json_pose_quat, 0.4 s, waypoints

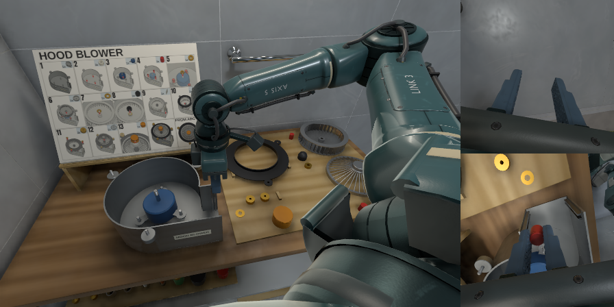R 369 -237 945, 0 0 -100, -83 56 0, 17. L -144 375 396, -42 -10 -90, -75 59 29, 41. Base. Head -40 40. Camera 95 -54 1313, 59 -49 -64, -64 -77 0
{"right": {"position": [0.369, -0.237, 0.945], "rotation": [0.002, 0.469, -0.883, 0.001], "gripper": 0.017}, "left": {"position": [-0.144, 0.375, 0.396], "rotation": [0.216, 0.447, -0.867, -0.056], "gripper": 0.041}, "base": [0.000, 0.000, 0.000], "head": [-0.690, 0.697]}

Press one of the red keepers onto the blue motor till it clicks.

{"right": {"position": [0.420, -0.173, 0.922], "rotation": [-0.002, 0.403, -0.915, -0.002], "gripper": 0.008}, "left": {"rotation": [0.216, 0.445, -0.867, -0.056]}, "base": [-0.001, 0.000, -0.001]}
